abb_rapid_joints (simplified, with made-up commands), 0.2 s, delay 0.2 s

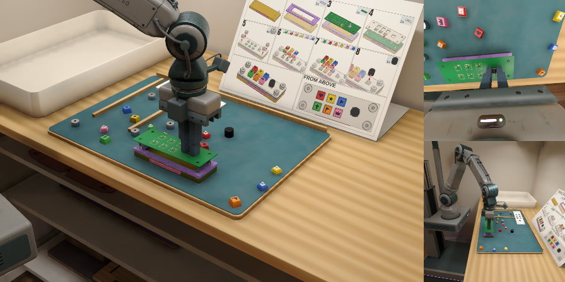R joints 7 23 -34 106 15 56 123, 446 -267 844, -1 0 -100, 17 -98 0, 11. Torso joints 344. Camera -167 -991 1428, 58 63 -52, 73 -68 0
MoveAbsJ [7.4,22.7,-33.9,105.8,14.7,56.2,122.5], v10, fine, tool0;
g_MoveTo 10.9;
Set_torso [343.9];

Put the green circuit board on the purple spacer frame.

MoveAbsJ [7.7,23.4,-33.6,106.3,15.3,55.1,122.0], v20, fine, tool0;
g_MoveTo 6.1;
